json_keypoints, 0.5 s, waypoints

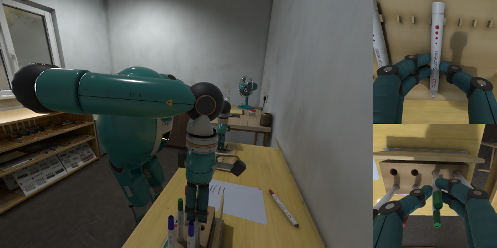R 436 -480 146, 1 -2 -100, 9 -100 2, 4, tips 0 -11 145, 12 9 147, -12 11 147. L 410 148 26, 0 1 -100, 1 100 1, 11, tips 0 15 146, 12 -14 147, -12 -13 147. Base. Camera 501 -767 428, -30 91 -28, 95 32 1
{"right": {"points": [435.2, -476.8, 265.8, 434.8, -467.9, 145.6, 436.9, -491.5, 146.2], "thumb": [0.0, -11.2, 145.5], "index": [11.5, 8.6, 146.7], "middle": [-11.5, 10.5, 146.7]}, "left": {"points": [409.6, 147.4, 146.2, 409.7, 163.9, 26.3, 409.5, 133.0, 26.1], "thumb": [0.0, 14.6, 146.1], "index": [11.5, -13.6, 146.9], "middle": [-11.5, -13.0, 147.0]}, "base": [0.0, 0.0, 0.000]}

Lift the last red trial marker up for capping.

{"right": {"points": [435.2, -477.7, 257.6, 434.8, -467.1, 137.3, 437.2, -494.1, 138.0], "thumb": [0.0, -13.5, 145.5], "index": [11.5, 10.9, 146.9], "middle": [-11.5, 12.9, 147.1]}, "left": {"points": [409.6, 147.5, 143.5, 409.5, 158.2, 23.5, 409.3, 138.2, 23.4], "thumb": [0.0, -11.3, 131.4], "index": [11.5, 6.1, 137.5], "middle": [-11.5, 6.4, 137.5]}}
